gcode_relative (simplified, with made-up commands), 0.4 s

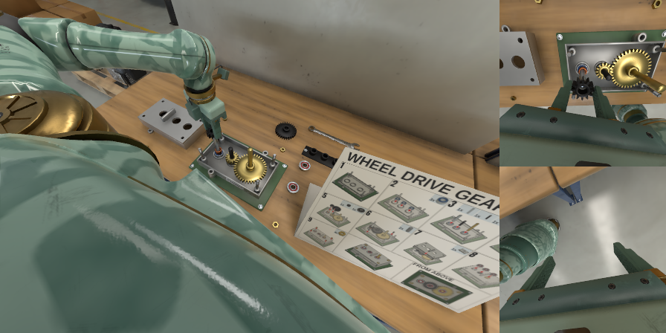R 120 -526 130, 0 -1 -100, 1 -100 1, 110. L 300 354 155, 0 0 -100, -11 -99 0, 40. Base. Head 40 60. Camera 106 43 539, 38 32 -87, 64 -77 0

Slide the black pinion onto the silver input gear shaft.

T2 G91 G1 X0.4 Y0.2 Z-8.0 A0.0 B0.0 C0.0 S29.7
